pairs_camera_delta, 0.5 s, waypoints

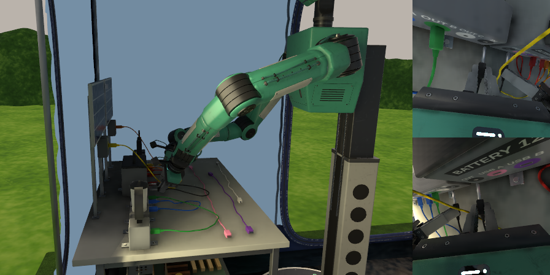R -189 183 1391, -30 89 -35, -19 31 93, 13. L -173 197 1314, -47 70 54, -15 -67 73, 13. Base. Camera 509, 2 -98 -20

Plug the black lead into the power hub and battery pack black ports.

R: position x=-19 y=-1 z=-4 rotation rx=+0.1 ry=+0.4 rz=-0.2 grip=-13 | L: position x=-20 y=+0 z=-4 rotation rx=-0.2 ry=-0.2 rz=+0.0 grip=-13
